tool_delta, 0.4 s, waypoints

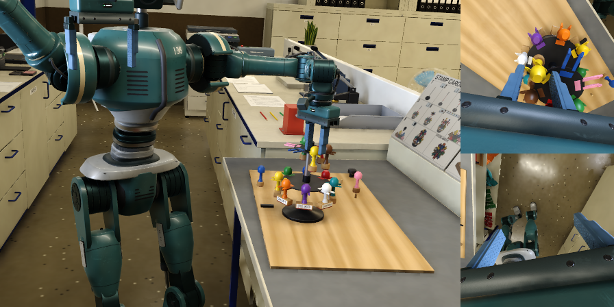R -239 141 1002, 0 100 0, -80 0 -60, 110. L 254 390 1337, 1 100 0, -59 1 81, 40. Base. Camera 621, 2 30 95, 100 -5 0

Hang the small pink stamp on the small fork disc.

R500500500 L500501485500500500500 B500500500
